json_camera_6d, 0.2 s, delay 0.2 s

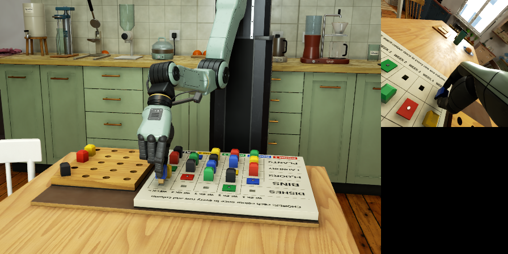R -77 109 1136, -1 97 23, -18 22 -96, 9, tips 19 36 148, 21 75 150, 8 54 75, -13 52 67. Camera 463, 1 -97 -25
{"arm": {"position": [-0.077, 0.109, 1.136], "rotation": [0.984, 0.048, -0.171, -0.177, 0.224, -0.958], "gripper": 0.009, "thumb": [0.019, 0.036, 0.148], "index": [0.021, 0.075, 0.150], "middle": [0.008, 0.054, 0.075], "ring": [-0.013, 0.052, 0.067]}}

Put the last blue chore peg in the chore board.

{"arm": {"position": [-0.077, 0.114, 1.138], "rotation": [0.985, 0.047, -0.168, -0.174, 0.213, -0.961], "gripper": 0.000, "thumb": [0.021, 0.050, 0.144], "index": [0.023, 0.062, 0.146], "middle": [0.008, 0.054, 0.075], "ring": [-0.013, 0.051, 0.068]}}
